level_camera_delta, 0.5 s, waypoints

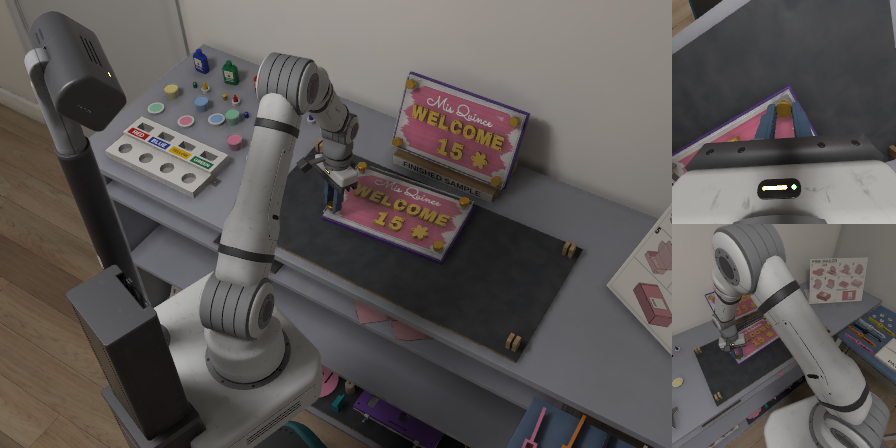R -72 1432 1354, -11 99 -10, -58 2 81, 22. Base. Camera 1487, -3 74 67, 100 5 0

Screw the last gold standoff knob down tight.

R500500501501496499515 B500500500
